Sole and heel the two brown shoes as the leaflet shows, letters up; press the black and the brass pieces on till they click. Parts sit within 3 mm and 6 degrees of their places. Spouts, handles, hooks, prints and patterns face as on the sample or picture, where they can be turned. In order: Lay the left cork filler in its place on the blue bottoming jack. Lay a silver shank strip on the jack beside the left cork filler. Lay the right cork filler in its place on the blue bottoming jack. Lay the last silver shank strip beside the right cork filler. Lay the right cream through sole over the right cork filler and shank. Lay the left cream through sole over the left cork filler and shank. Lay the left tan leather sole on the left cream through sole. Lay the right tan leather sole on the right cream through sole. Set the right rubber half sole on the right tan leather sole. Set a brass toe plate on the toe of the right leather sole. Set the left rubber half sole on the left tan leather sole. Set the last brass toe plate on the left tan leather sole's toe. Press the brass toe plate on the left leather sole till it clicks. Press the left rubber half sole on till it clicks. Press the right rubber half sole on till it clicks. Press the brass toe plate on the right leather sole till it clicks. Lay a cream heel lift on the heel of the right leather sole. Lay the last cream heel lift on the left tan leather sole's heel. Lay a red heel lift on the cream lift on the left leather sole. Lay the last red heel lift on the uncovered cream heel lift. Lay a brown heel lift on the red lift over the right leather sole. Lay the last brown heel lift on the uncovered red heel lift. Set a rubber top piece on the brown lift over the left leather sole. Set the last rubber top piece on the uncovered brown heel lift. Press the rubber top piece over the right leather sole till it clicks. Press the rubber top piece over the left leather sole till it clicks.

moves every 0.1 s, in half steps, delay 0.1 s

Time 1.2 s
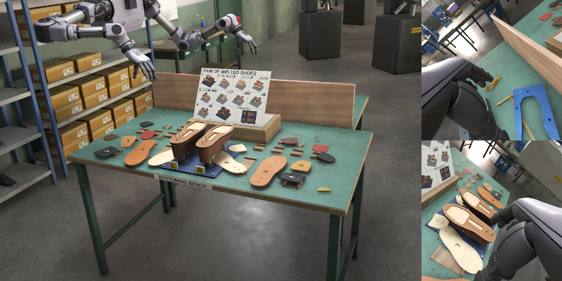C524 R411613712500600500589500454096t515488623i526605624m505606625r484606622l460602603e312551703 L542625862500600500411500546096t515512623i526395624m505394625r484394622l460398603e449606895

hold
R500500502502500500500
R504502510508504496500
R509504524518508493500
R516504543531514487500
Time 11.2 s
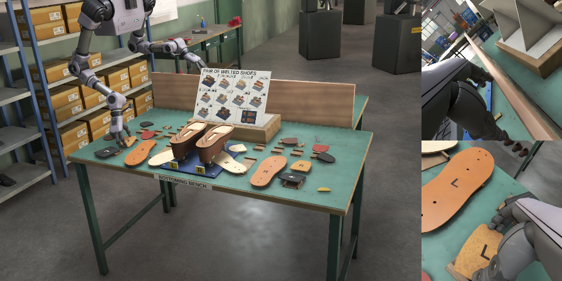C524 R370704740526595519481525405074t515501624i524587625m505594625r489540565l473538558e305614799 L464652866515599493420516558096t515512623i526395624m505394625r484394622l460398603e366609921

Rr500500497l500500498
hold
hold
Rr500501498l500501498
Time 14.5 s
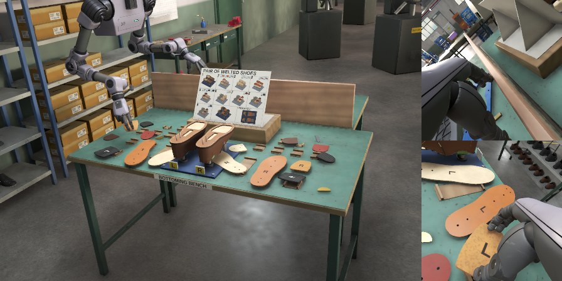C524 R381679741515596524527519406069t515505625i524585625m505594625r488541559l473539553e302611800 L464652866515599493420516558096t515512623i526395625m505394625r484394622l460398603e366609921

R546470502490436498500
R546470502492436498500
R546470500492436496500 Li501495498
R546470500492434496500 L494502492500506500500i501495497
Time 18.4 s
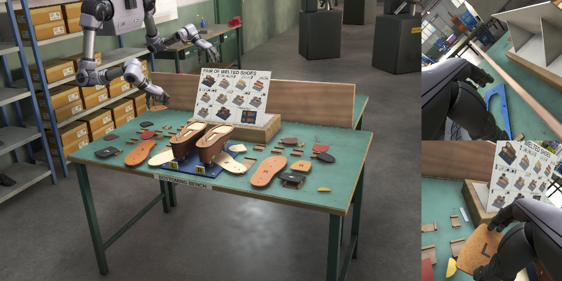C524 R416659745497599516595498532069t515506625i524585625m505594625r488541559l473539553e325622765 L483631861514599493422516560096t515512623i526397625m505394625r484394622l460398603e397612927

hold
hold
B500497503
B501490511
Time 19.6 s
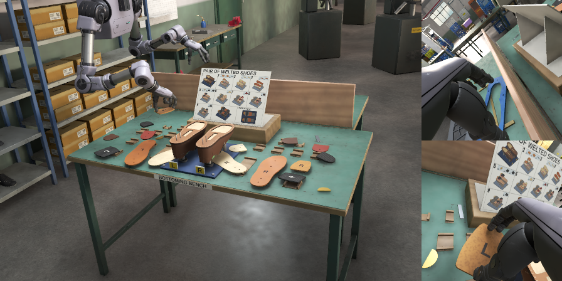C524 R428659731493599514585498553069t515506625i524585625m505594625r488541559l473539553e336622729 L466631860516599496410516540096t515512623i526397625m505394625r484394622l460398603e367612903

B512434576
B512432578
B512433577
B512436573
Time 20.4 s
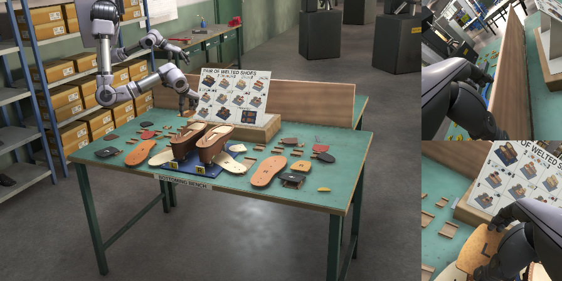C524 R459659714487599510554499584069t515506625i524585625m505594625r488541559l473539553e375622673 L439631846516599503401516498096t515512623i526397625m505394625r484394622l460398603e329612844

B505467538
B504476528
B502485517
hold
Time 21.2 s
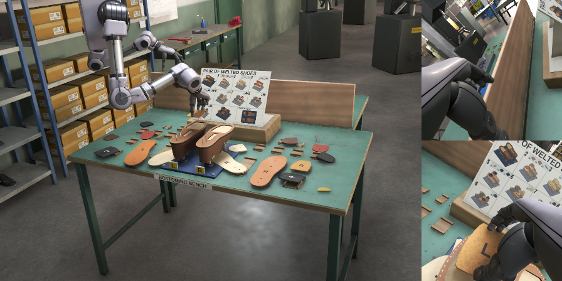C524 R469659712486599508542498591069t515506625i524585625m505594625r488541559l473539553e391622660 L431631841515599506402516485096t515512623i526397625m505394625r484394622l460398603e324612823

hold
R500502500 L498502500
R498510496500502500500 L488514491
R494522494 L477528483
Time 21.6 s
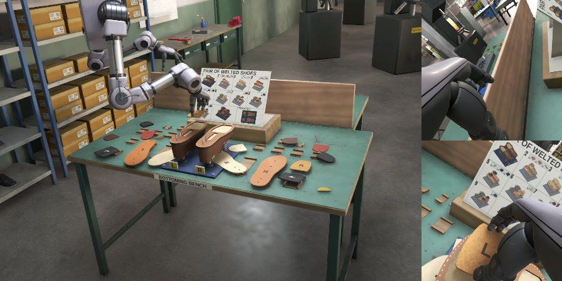C524 R469659712486599508543498590069t515506625i524585625m505594625r488541559l473539553e391622660 L431632840515599506402516485096t515512623i526397625m505394625r484394622l460398603e324612823

R492534492500502502500 L463546472
R496538496 L453560468
R498536498500502500500 L448566464
R498528498 L449562466
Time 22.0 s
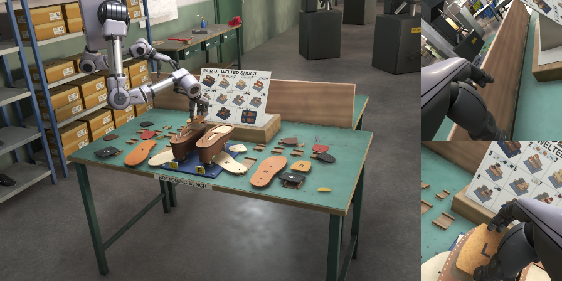C524 R468667711486599509544498590069t515506625i524585625m505594625r488541559l473539553e389622661 L421644833515599506402516485096t515512623i526397625m505394625r484394622l460398603e313612807

R500516500 L459550472
L469538479
L484520489
hold
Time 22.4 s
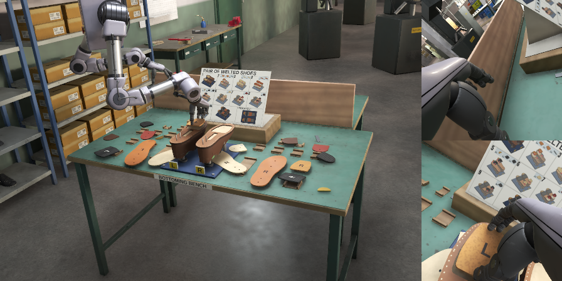C524 R468669710486599509544498590069t515506625i524585625m505594625r488541559l473539553e389622661 L414652829515599506402516485096t515512623i526397625m505394625r484394622l460398603e307610798

hold
hold
hold
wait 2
R498500504
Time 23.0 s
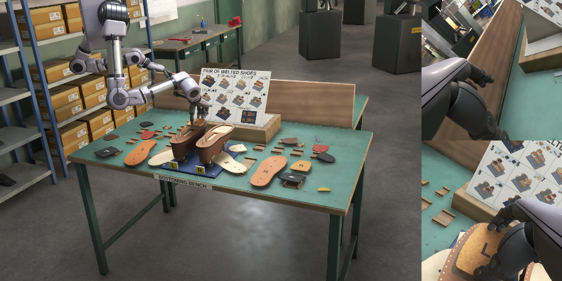C524 R468669711486599509544498590069t515506625i524585625m505594625r488541559l473539553e389622661 L414652829515599506402516485096t515512623i526397625m505394625r484394622l460398603e307610797

hold
R500500502
hold
hold
R500506500
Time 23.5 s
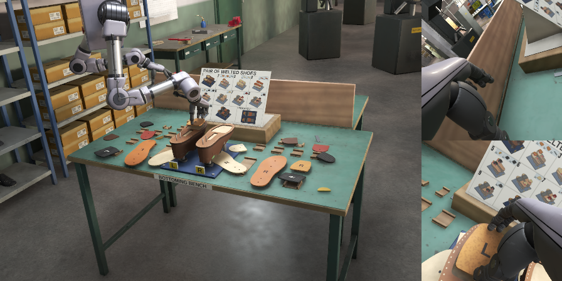C524 R468669711486599509544498590069t515506625i524585625m505594625r488541559l473539553e388622662 L414652829515599506402516485096t515512623i526397625m505394625r484394622l460398603e307610797

R500514498502500502500
R500518496502500504500
R502518496
R500516498
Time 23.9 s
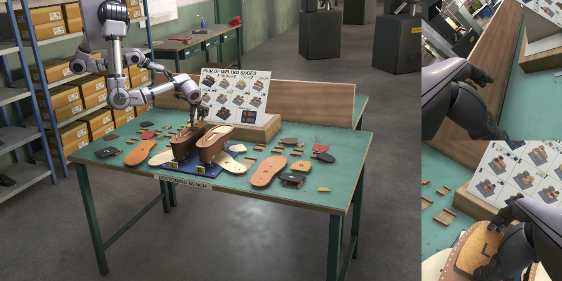C524 R468672710484598509544499590069t515506625i524585625m505594625r488541559l473539553e389622662 L414652829515599506402516485096t515512623i526397625m505394625r484394622l460398603e307610797

R500512500
R498512498500500502500
hold
hold
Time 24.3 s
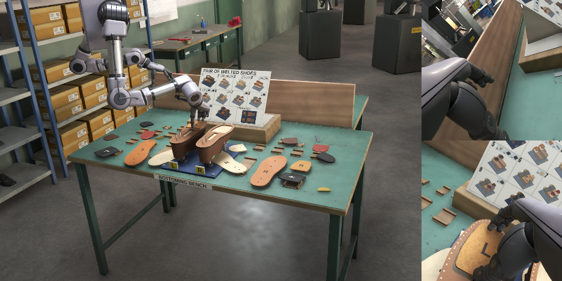C524 R468673711484598510544498590069t515505625i524585625m505594624r488541559l473539553e390622662 L415652829515599506402516485096t515512623i526397625m505394625r484394622l460398603e307609797

Rt500504500
Rt500500501i500504501m500499501r500500501l500500502
Rt499493501i501510501m500503501r500499504l500499504
Rt499489500i501512500m500506501r500499506l500499505
Rt499487499i501511499m500507501l500499504
Rt500489498m500507501r500500503l500500503
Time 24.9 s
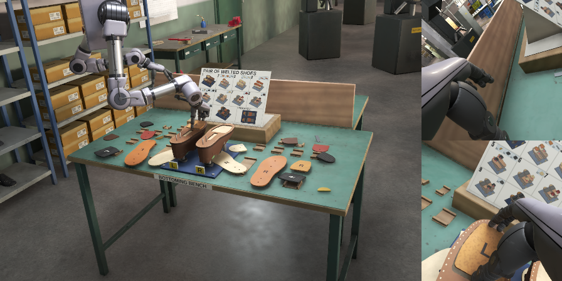C524 R468674710484598510544498590084t515498626i525595626m505598625r489540564l473538557e390622661 L415653829515599506402516485096t515512623i526397625m505394625r484394622l460398603e307610797

Rm500505501
R498502500t501500500m500506501l500500501
R498500502t500502500
Rm500504500
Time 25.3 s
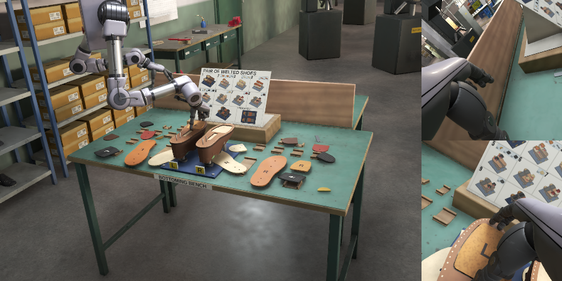C524 R468674710484598510544498590094t515491624i525600625m505602626r489540566l473538560e389622661 L415653829515599505402516485096t515512623i526397625m505394625r484394622l460398603e307610797

R500500500
R500490500m500501500
R502478498m500499500
R510466494m500497500
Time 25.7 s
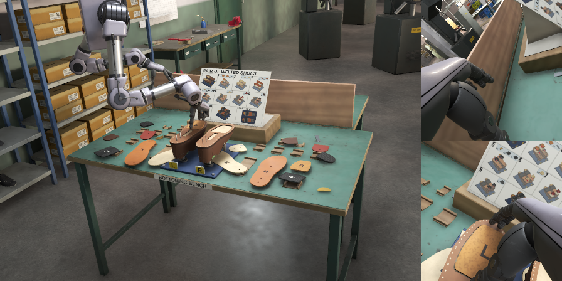C524 R468672710484598510544498590094t515493624i525600625m505604625r489540566l473538560e390622661 L414652829515599506402516485096t515512623i526397625m505394625r484394622l460398603e307610797

R516460491
R518462491m500498500
R516468493
R510482496
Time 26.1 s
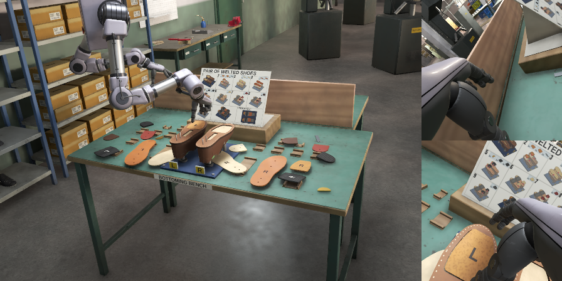C524 R471663708484598510544499590092t515493624i525600625m505601625r489540566l473538560e394620656 L414652829515599505402516485096t515512623i526397625m505394625r484394622l460398603e307609797

R504494498
hold
hold
Ri500501500
Rt516504501i501508498m500503500r500499501
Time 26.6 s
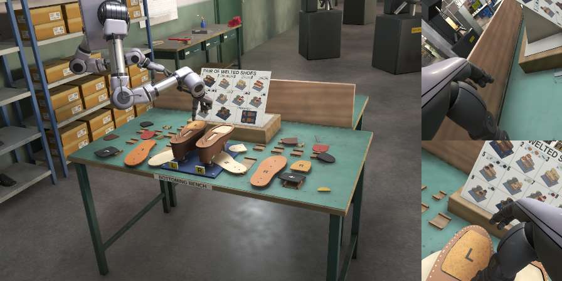C524 R472663708484598510544499590092t515493624i525600625m505601625r489540566l473538560e395620655 L414652829515599506402516485096t515512623i526397625m505394625r484394622l460398603e307610797

Rt545535497i502519492m500517498r500499516l500499506
Rt558565480i503530484m500536489r499526548l499508528
Rt540586460i504533476m500544479r494577547l492544543
Rt501580454i503522482m500529485r492598518l484580522
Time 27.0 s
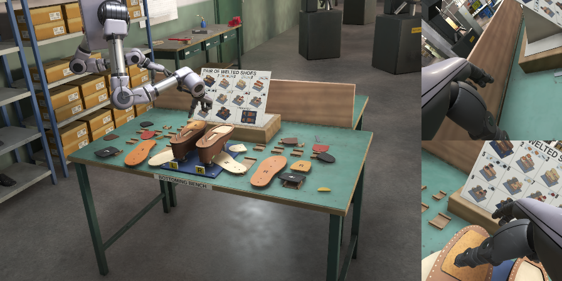C524 R472663708484598510544499590082t559521622i527619618m505619623r489540586l473537569e395620655 L414652829515599506402516485096t515512623i526397625m505394625r484394622l460398603e307610797

Rm500515489r493576489l485572501
Rt484521488i501505495m500506494
Rt491504500i499492508m500496503r499510491l498510492
Rt494489509i496463525m500461520r502482511l501497502
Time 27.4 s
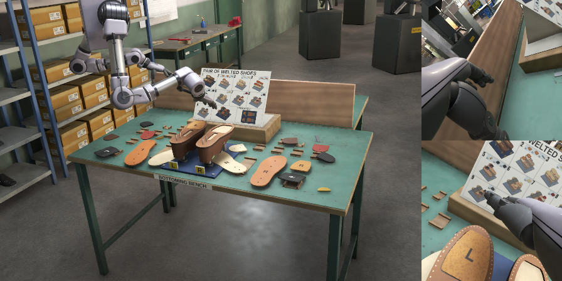C524 R472663708484598510544499590031t563599576i530641600m505650605r481638605l457616592e395620655 L414652829515599506402516485096t515512623i526397625m505394625r484394622l460398603e307610797

Rt487474512i492429529m500412508r507430512l508462514
Rt476461508i492420516m500405471r508404480l515428495
Rt467457497i495444502m500435453r506425454l514429471
Rt473467494r502468453l508459459
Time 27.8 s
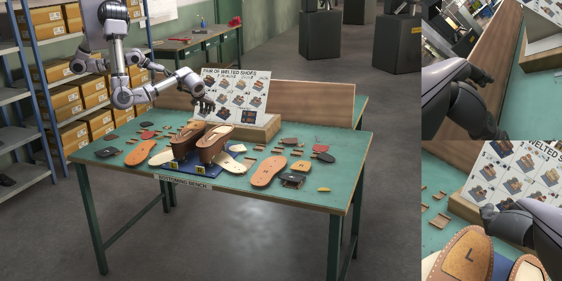C524 R472663708484598510544499590000t549578588i523578630m505566614r487571615l465578604e395620655 L414652829515599506402516485096t515512623i526397625m505394625r484394622l460398603e307610797

Rt485481494i499492498m500496487l502489474
Rm500499494r500500492
R498502498500500498500t498498498i500496499m500500496r500500497l500500495
R495506488502500492500i500496499m500500497l500500496
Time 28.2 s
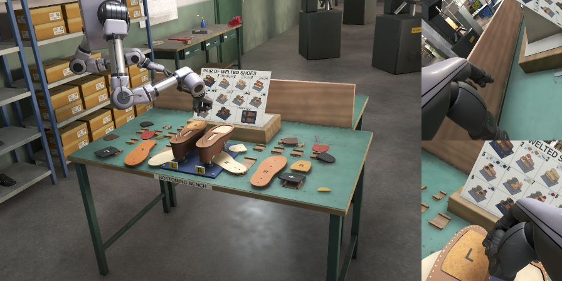C524 R472663708484598510544498590000t522545581i521551626m505543576r489540568l473537564e394620655 L414652829515599506402516485096t515512623i526397625m505394625r484394622l460398603e307610797

R491512474507500486500r500500499
R486518457511500478500
R482522451513502473500
R478522451515502471500
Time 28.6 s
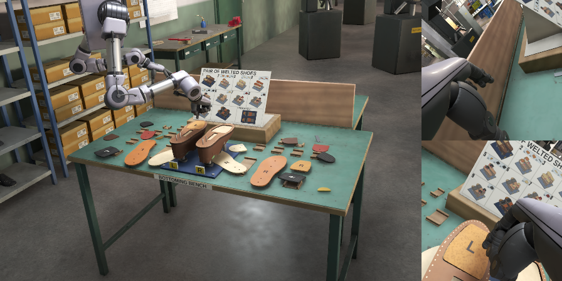C524 R471665703493599514544490589000t522545581i520547625m505544575r489540566l473537560e390616645 L415652829515599505402516485096t515512623i526397625m505394625r484394622l460398603e307609797

R482522459513502475500
R491526474509502482500
R498528490
R500526500
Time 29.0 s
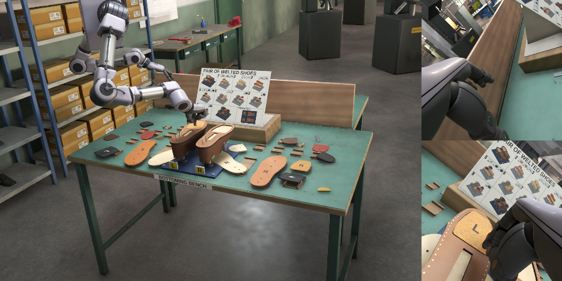C524 R468670695511597523542475587000t521545581i520547625m505543575r489540566l473537560e383606632 L414653828515599505402516485096t515512623i526397625m505394625r484394622l460398603e307609797

R500520502
R500512502
R502504504
R504500504
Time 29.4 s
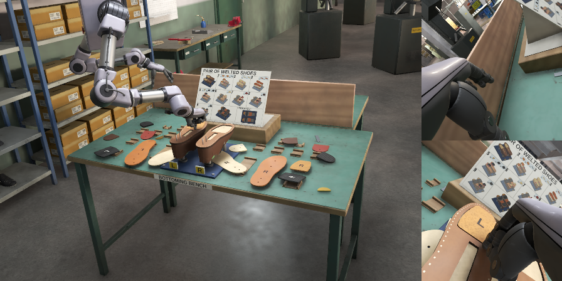C524 R468674695512597523542474587000t521545581i520547624m505543575r489540566l473537560e383608634 L414652829515599506402516485096t515512623i526397625m505394625r484394622l460398603e307610797

R504500506
R504500506
R502500504
R502500504
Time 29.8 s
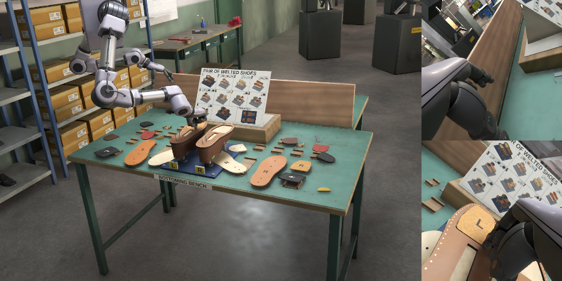C524 R468674696512597523542474587000t521545581i520547624m505543575r489540566l473537560e383609636 L414652829515599506402516485096t515512623i526397625m505394625r484394622l460398603e307610797

R502498504
R502488502
R500476498
R498460498
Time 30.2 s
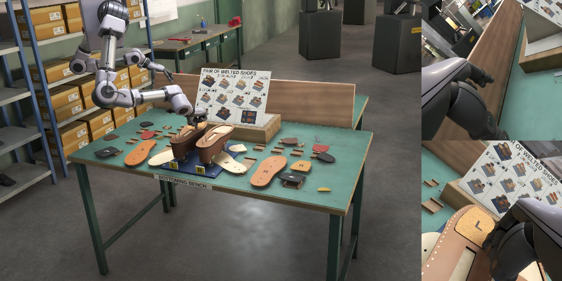C524 R469673697512597523542474587000t521545581i520547624m505543575r489540566l473537560e383609636 L414652829515599506402516485096t515512623i526397625m505394625r484394622l460398603e307610797

R500448500
R502450502
R502460502
R500476502
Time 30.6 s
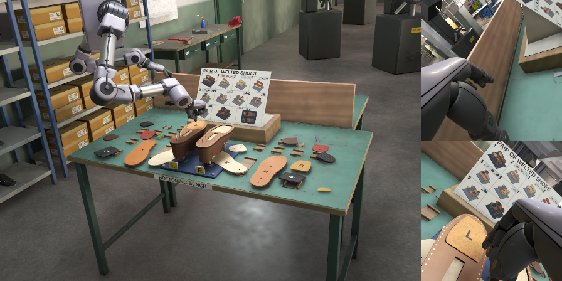C524 R469664697512597523542474587000t521545581i520547624m505543575r489540566l473537560e384604630 L415652829515599505402516485096t515512623i526397625m505394625r484394622l460398603e307609797

hold
hold
hold
R503506516
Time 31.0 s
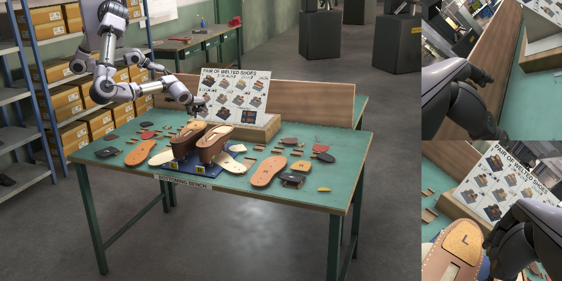C524 R469660697512597523542474587000t521545581i520547624m505543575r489540566l473537560e385602628 L414652829515599506402516485096t515512623i526397625m505394625r484394622l460398603e307610797

R509512532
R516516551
R521520559
R527522571
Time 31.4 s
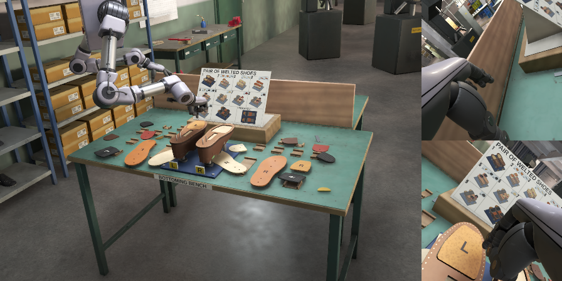C524 R471663705512597523542474587000t521545581i520547624m505543575r489540566l473537560e384610638 L414652829515599506402516485096t515512623i526397625m505394625r484394622l460398603e307610797

R527524577
R525522571
R520520555
R511522528
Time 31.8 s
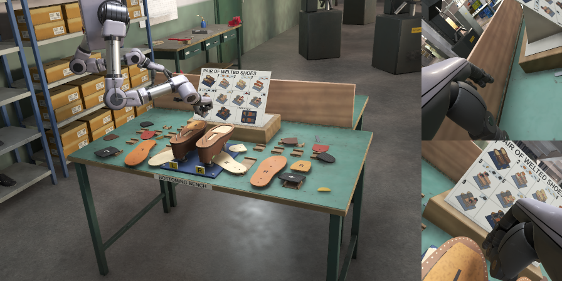C524 R477669721512597523542474587000t521545581i520547624m505543575r489540566l473537560e386623667 L414652829515599506402516485096t515512623i526397625m505394625r484394622l460398603e307610797

R502526508500502500500
R498526498
R500520500
R500510498
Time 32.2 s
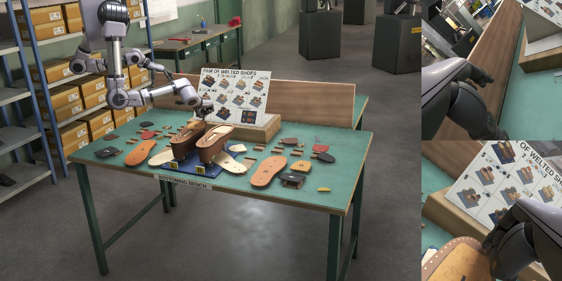C524 R477674722512597523542474587000t521545581i520547624m505543575r489540566l473537560e386624669 L414652829515599506402516485096t515512623i526397625m505394625r484394622l460398603e307610797

R498504496
R496500494
R496500494
hold
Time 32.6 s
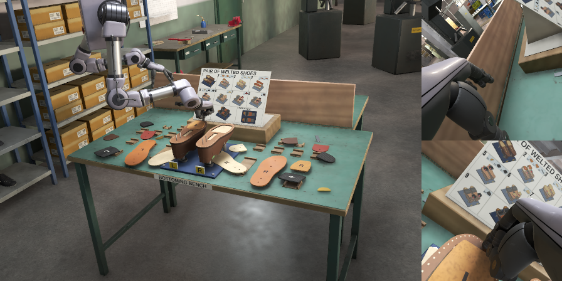C524 R477674721512597523542474587000t521545581i520547625m505543575r489540566l473537560e386624669 L414652829515599505402516485096t515512623i526397625m505394625r484394622l460398603e307610797

R498500496
R498500494
R498498494
R500490498
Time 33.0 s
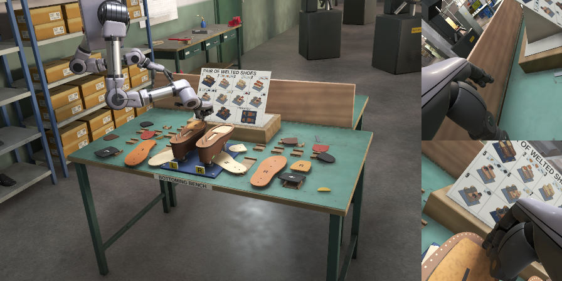C524 R477674720512597523542474587000t521545581i520547625m505543575r489540566l473537560e386623668 L414652829515599505402516485096t515512623i526397625m505394625r484394622l460398603e307610797

R500476502
R500458502
R500448500
R500450498
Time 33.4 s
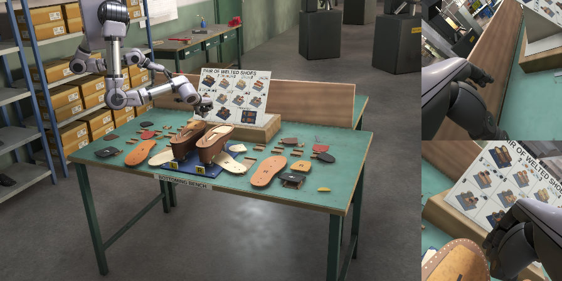C524 R476668720512597523542474587000t521545581i520547625m505543575r489540566l473537560e385623666 L414652829515599506402516485096t515512623i526397625m505394625r484394622l460398603e307610797

R498458498
R498476498
R500494500
hold
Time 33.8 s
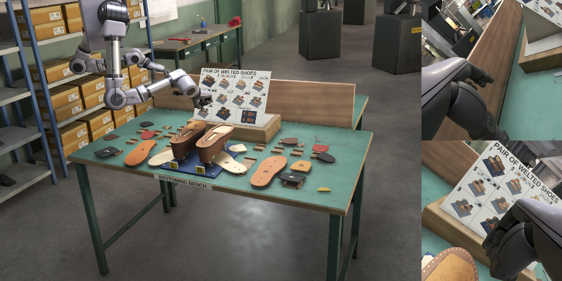C524 R476661720512597523542474587000t521545581i520547625m505543575r489540566l473537560e385623664 L414652829515599506402516485096t515512623i526397625m505394625r484394622l460398603e307610797

hold
R502512504
R502526508
R504538510
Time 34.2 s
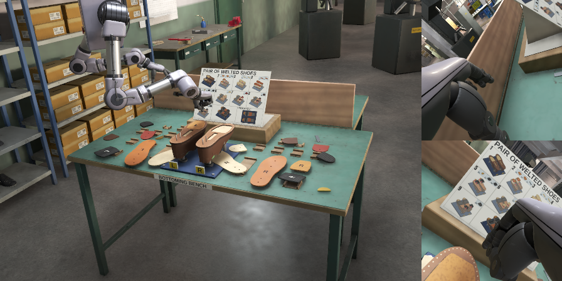C524 R477663721512597523542474587000t521545581i520547625m505543575r489540566l473537560e385623666 L414652829515599506402516485096t515512623i526397625m505394625r484394622l460398603e307610797

R504542510
R502538506
R500534502
R500528500
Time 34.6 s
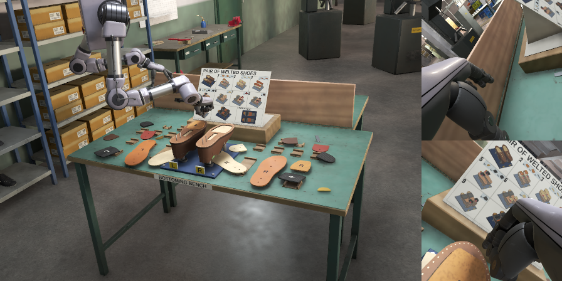C524 R477672722512597523542474587000t521545581i520547625m505543575r489540566l473537560e386624669 L414652829515599506402516485096t515512623i526397625m505394625r484394622l460398603e307610797

R500520500
R498510498
hold
R498500496
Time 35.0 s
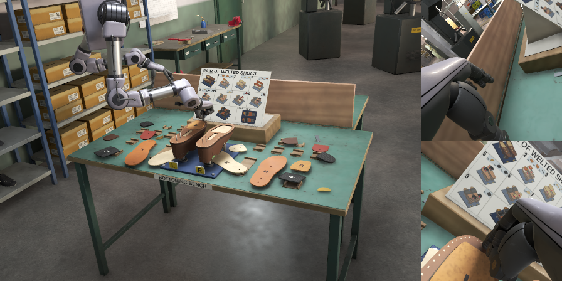C524 R477674722512597523542474587000t521545581i520547625m505543575r489540566l473537560e386624670 L414652829515599506402516485096t515512623i526397625m505394625r484394622l460398603e307610797

R498500496
R498500496
R498500496
R496500496
